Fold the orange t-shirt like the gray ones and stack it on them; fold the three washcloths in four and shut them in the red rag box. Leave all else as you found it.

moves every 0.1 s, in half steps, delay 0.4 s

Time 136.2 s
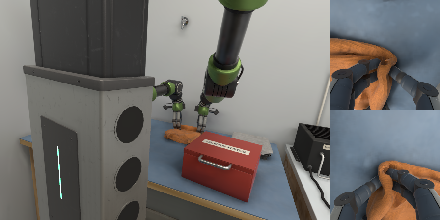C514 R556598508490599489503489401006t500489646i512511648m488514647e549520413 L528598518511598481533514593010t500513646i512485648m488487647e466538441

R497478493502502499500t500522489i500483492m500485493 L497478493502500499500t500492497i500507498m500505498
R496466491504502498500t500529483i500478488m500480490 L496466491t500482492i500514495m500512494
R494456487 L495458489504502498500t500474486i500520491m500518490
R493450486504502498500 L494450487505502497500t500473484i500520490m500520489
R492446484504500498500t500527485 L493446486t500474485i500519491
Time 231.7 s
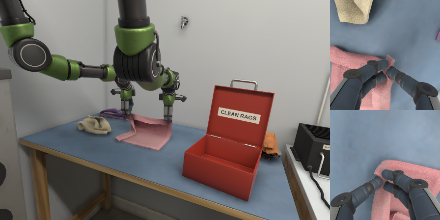C514 R512579486505599513494513401000t500488644i512503646m488503646e485508380 L459578499505599513523487596000t500511645i512498647m488497647e393510414

R498456479 L490458478507504497500
R498446472 L490448474507504497500
R498442468 L487442469510504497500
R498440463 L486438467510504497500
R496436460 L484436463510506497500
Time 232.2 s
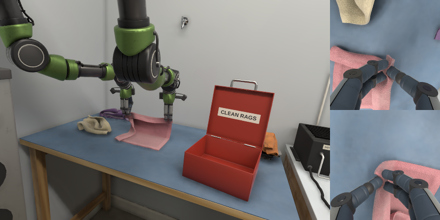C514 R512575485505599513494513401000t500488644i512503646m488503646e485509378 L459575498506599514524485596000t500512645i512498647m488497647e391511411

R494434456 L482434458510506497500
R492432451 L479434452512506497500
R491432444 L478434446513506498500
R487434437 L479434439513506498500
R486434434 L481434434512506497500
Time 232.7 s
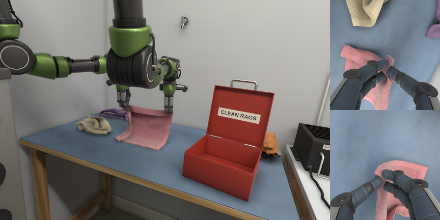C514 R511563478505599513494513401000t500488644i512503646m488503646e483511370 L456563492509598520527478594000t500512645i512498647m488497647e384512404

R484436430 L481436429512506497500
R482440426 L480440427512506497500
R483444424 L481444425512506497500
R483450424 L480450423512506497500
R481454425502500499500 L480456423512506497500
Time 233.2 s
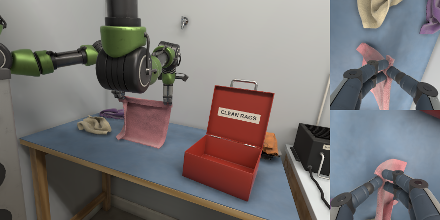C514 R508550466505599513494513401000t500488644i512503646m488503646e480513360 L453550480512595528530469590000t500512645i512498647m488497647e374513394

R482460426505500497500 L479462426513506498500
R482466426509500496500 L480466427510506497500
R483470428509500496500 L481470429510504497500
R483474433509500496500 L481474434510504497500
R485476438507500497500 L483478437510504497500t500475487
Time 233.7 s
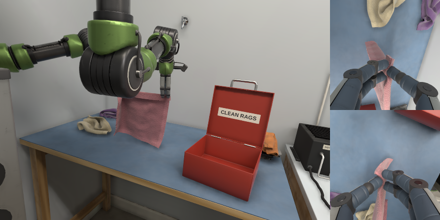C514 R505540452506599514494515401000t500488644i512503646m488503646e476513348 L449540465515592536533461586000t500512645i512498647m488497647e361511388

R485482443507500497500 L484482443508504498500
R488486448505500497500 L486486449506504499500
R491492464 L490490465
L495496480
R501498493502500499500 L498500492502500499500
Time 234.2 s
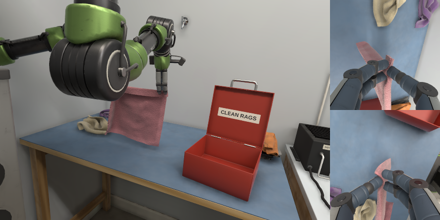C514 R502534439508598520495521402000t500487644i512503646m488503646e471511332 L446535453518589541535455582000t500512645i512498647m488497647e350509387

hold
L499502498
hold
hold
hold
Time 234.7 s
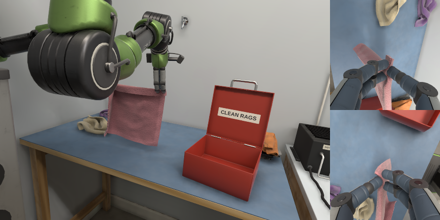C514 R500533434509597522495523403000t500487644i512503646m488503646e469509327 L445533448519588543536453581000t500512645i512498647m488497647e346508388

hold
hold
hold
hold
hold
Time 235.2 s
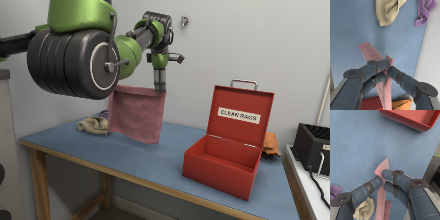C514 R501533434509597522495523403000t500487644i512503646m488503646e469509327 L445533448519588543536453581000t500512645i512498647m488497647e346507388

hold
hold
hold
hold
hold
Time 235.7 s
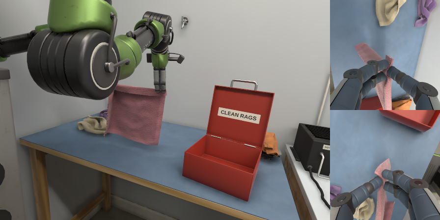C514 R501533434509597522495523403000t500487644i512503646m488503646e469509327 L445533448519588543536453581000t500512645i512498647m488497647e346507388

hold
hold
hold
hold
hold
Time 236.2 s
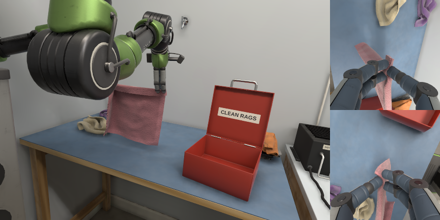C514 R501533434509597522495523403000t500487644i512503646m488503646e469509327 L445533448519588543536453581000t500512645i512498647m488497647e346507388

hold
hold
hold
hold
hold
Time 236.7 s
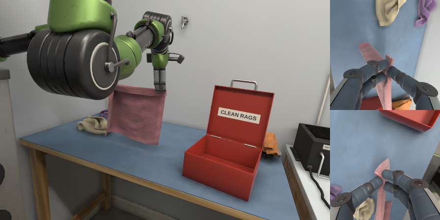C514 R501533434509597522495523403000t500487644i512503646m488503646e469509327 L445533448519588543536453581000t500512645i512498647m488497647e346507388

hold
hold
hold
hold
hold
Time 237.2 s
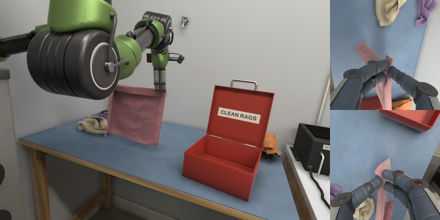C514 R501533434509597522495523403000t500487644i512503646m488503646e469509327 L445533448519588543536453581000t500512645i512498647m488497647e346507388

hold
hold
hold
hold
hold
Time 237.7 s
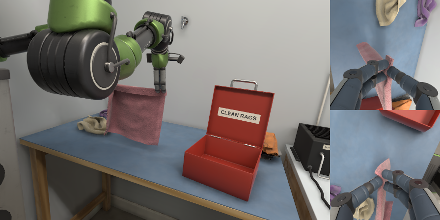C514 R501533434509597522495523403000t500487644i512503646m488503646e469509327 L445533448519588543536453581000t500512645i512498647m488497647e346507388

hold
hold
hold
hold
hold
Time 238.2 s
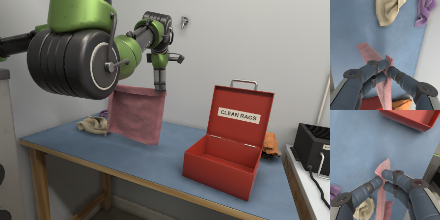C514 R501533434509597522495523403000t500487644i512503646m488503646e469509327 L445533448519588543536453581000t500512645i512498647m488497647e346507388

hold
hold
hold
hold
hold
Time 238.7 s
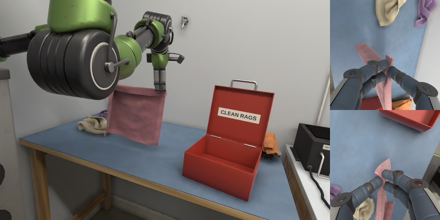C514 R501533434509597522495523403000t500487644i512503646m488503646e469509327 L445533448519588543536453581000t500512645i512498647m488497647e346507388

hold
hold
hold
hold
hold
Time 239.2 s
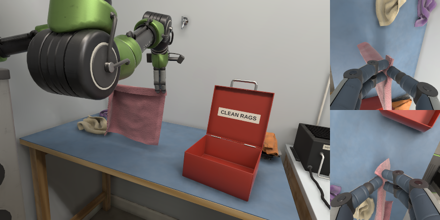C514 R501533434509597522495523403000t500487644i512503646m488503646e469509327 L445533448519588543536453581000t500512645i512498647m488497647e346507388

hold
hold
hold
hold
hold
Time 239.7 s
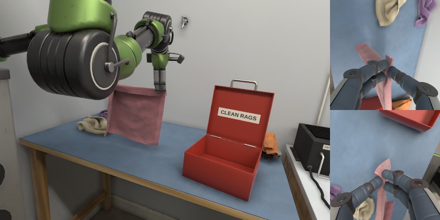C514 R501533434509597522495523403000t500487644i512503646m488503646e469509327 L445533448519588543536453581000t500512645i512498647m488497647e346507388

hold
R500502500 L500504500
R500508500 L500516500498500501500
R500516500 L500530500496498502500
R502522499 L500540500494498501500
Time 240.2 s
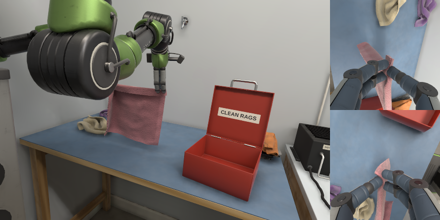C514 R501533434509597522495523403000t500487644i512503646m488503646e469509327 L445533448519588543536453581000t500512645i512498647m488497647e346507388

R502524499 L500548500494496501500
R503524501 L503550501492496502500
R501524502 L503550501492496502500
R502524504 L504548503492496502500
R504522503 L505544502492496502500
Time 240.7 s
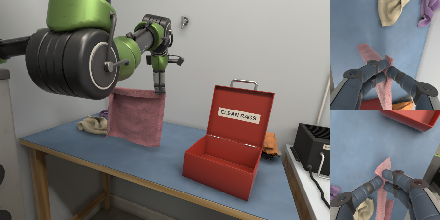C514 R501536434509597522495523403000t500487644i512503646m488503646e469509326 L445538448518589541535455582000t500512645i512498647m488497647e346508388

R506518504 L510536502492496502500
R512516503 L517528503492496502500
R529512504 L531520505492496502500
R547510506 L547516506492496502500
R563508510 L563512510492496502500
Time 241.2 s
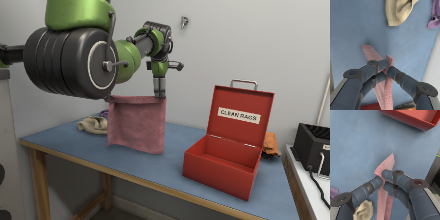C514 R501541435509597522495523403000t500487644i512503646m488503646e469509326 L446548449516592537533460586000t500512645i512498647m488497647e349508388

R569508513 L567512514493496503500
R560510522 L561512524492496502500
R548514530 L547514533492496502500
R539518539 L537516540492496502500
R533522544 L532518547492496502500
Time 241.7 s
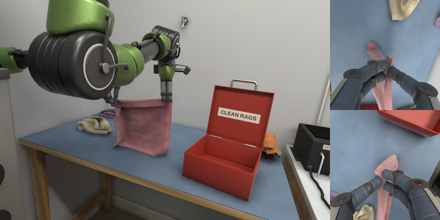C514 R510543437509597522495523403000t500487644i512503646m488503646e468510331 L455551450513594532531465589000t500512645i512498647m488496647e360511391

R531526550 L530520552492496502500
R531528554 L529522555492496502500
R530532557 L530524557492494502500
R530534557 L528526558492494502500
R526536554 L525526557494496501500
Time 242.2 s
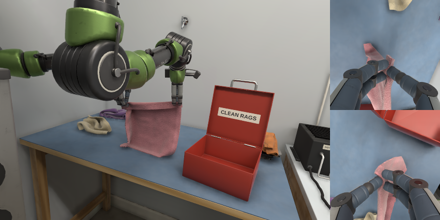C514 R518547445509597522495522403000t500487644i512503646m488503646e472512341 L464555458511596527529471591000t500512645i512498647m488496647e373513395

R523536551 L524526553494496501500
R520536550 L520528550
R519536549 L517530549496498502500
R516538548 L514534547496498502500
R516540546 L514534547496498500500
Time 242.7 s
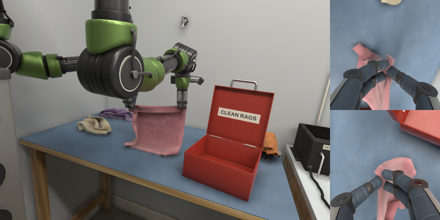C514 R525554456509597522495522403000t500487644i512503646m488503646e477513351 L470561470509597522526477594000t500511645i512498647m488496647e384513400

R513540545 L513534545496498500500
R511540541 L512534543496498500500
R510538539 L511532541
R510536539 L508532540496498502500
R509534538499502498500 L509532538
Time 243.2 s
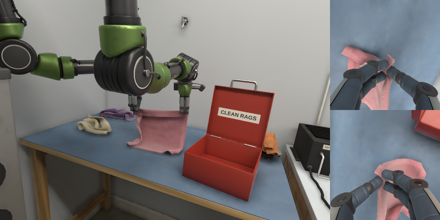C514 R528562466509597522495522403000t500487644i512503646m488503646e482512360 L473567480508598518525480595000t500511645i512498647m488496647e392511406

R509532536497502499500 L509530536498498501500
R508532534495500503500 L508528534
R508530534493500503500 L507526532499498498500
R507526532491500504500 L506524530
R506524530491500504500 L505524529
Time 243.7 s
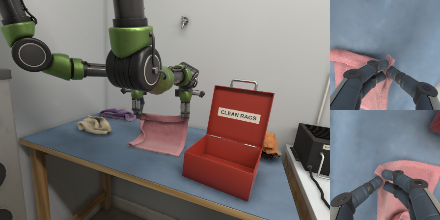C514 R530570474509597521495522403000t500488644i512503646m488503646e486511368 L476574488506598516524483595000t500511645i512498647m488496647e398509412

R506524526491500504500 L504522527
R505522524491500504500 L502518523
R503514516 L501512515
hold
hold
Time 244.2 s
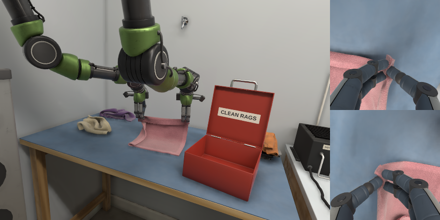C514 R532576481506599515494516401000t500488644i512503646m488503646e490508378 L477580494507599516523483596000t500511645i512498647m488496647e403507417

hold
hold
hold
hold
hold
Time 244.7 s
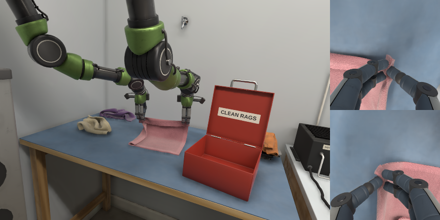C514 R533578483505599513494513401000t500488644i512503646m488503646e492507382 L478581496507598516523483596000t500511645i512498647m488496647e404506418

R497496499 L497500499
R497496499
hold
L497498499
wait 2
R501506506 L499504507
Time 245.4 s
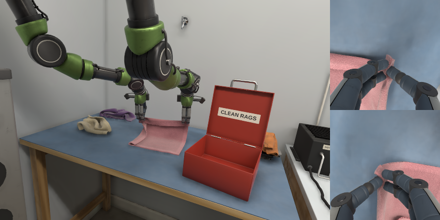C514 R533578483505599513494513401000t500488644i512503646m488503646e492507382 L478582496507598516523483596000t500511645i512498647m488496647e404506419

R503514514 L501512515
R505520524 L502518523
R503524530 L504520531
R502522532 L502520532
R501516530 L501516530
R502508521 L499510521
hold
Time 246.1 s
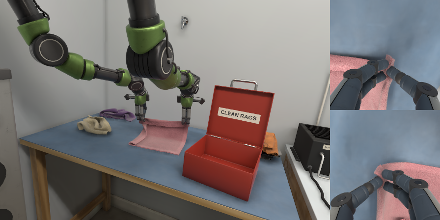C514 R533580485505599513494513401000t500488644i512503646m488503646e494505386 L478584499507598516523483596000t500511645i512498647m488496647e407504422

hold
hold
hold
hold
R498500501t500523488i500482490m500482490 L499498503t500476487i500519489m500519489
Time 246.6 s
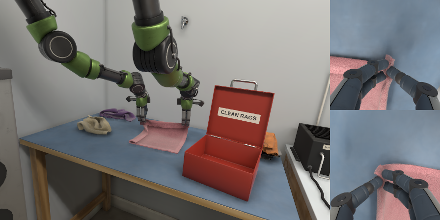C514 R534583491505599513494513401000t500488644i512503646m488503646e495502391 L479587504507599516523483596000t500511645i512498647m488496647e410502425

R500498504t500515493i500490494m500490494 L500498504t500487493i500507494m500508494
R501496506t500500499i500507499m500507499 L501496506t500508499i500484499m500485499
R501492506t500490501i500518500m500519500 L499494507t500524501i500469500m500470500
R501486506t500487502i500519501m500520501 L499486507t500528502i500469501m500471500
R499480503t500488502i500516501m500516501 L500480504i500476500m500477500
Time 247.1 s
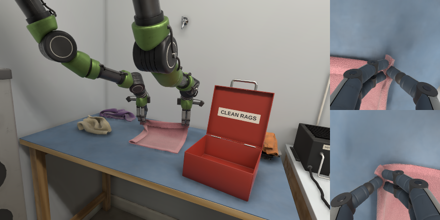C514 R534584491505599513494513401000t500487644i512503646m488503646e496502392 L479587504507599516523483596000t500511645i512497647m488496647e410502426

R494470492t500495501i500507501m500507501 L501470493t500509500i500489500m500490500
R489464477i500502500m500502500 L499464480t500502500i500496500
R484458463 L499458470
R481458451m500499500 L499454461
R479464443 L500458453
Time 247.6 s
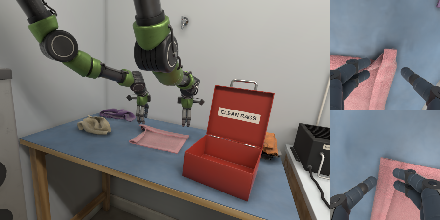C514 R534581492505599513494513401031t500476646i512523647m488523647e496502392 L479584506507599516523483596056t500538646i512464646m488464647e410502426

R477474435498500501500 L499466447m500501500
R477484429494500501500 L500476440496504502500
R475492425491500504500 L498488436491508504500
R473498422491500504500 L500496431487510506500
R474502419489500505500 L500500431488512508500
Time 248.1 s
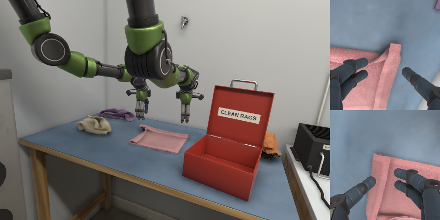C514 R531574483505599513494513401030t500476646i512523647m488523647e491507380 L479576498507598516523483596057t500538646i512464647m488463647e405505419

R475506417488500503500 L499502429488512508500
R476508418490500503500 L499504429487512506500
R478512422491500504500 L500504431487510506500
R479514426491500504500 L499508434487510506500
R481514434493500503500 L500508440489508505500
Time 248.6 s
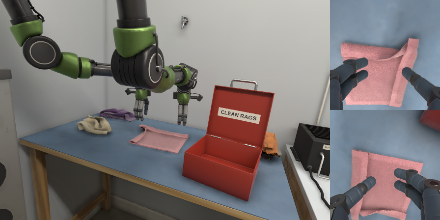C514 R526573467502600507494507400030t500476646i512523647m488523647e486511368 L480575485504600509530490595057t500538646i512464647m488464647e402508414

R483514442493500503500 L499508447491506504500
R488510461 L498506463495504503500
R494506478
hold
R498500496
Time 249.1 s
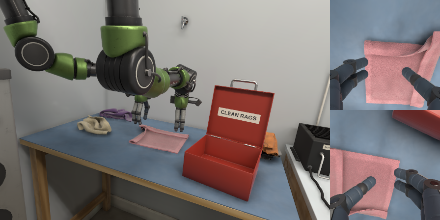C514 R522576453500600501494501400030t500476646i512523647m488523647e481513358 L480577472500600501536499593057t500538646i512464647m488464647e400509410

L499500498
hold
R497500499t500501500i500499500m500499500 L499500498
R496508502500502500500 L504508498
R495520504500506500500 L508518498
